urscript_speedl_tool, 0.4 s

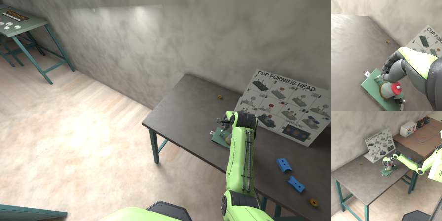R 312 639 403, 0 100 0, 33 0 95, 11, tips 15 32 124, 24 57 125, 6 60 126, -11 43 56. Base. Camera 752, 0 78 62, 100 0 0

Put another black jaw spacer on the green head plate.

speedl(in_tool([0.001, -0.001, 0.013, 0.00, 0.00, 0.01]), a=5)
rq_move(255)
set_thumb([0.000, 0.000, 0.000])
set_index([0.000, 0.000, 0.000])
set_middle([0.000, 0.000, 0.000])
set_ring([0.000, 0.000, 0.000])
set_base([0.000, 0.000, 0.000])
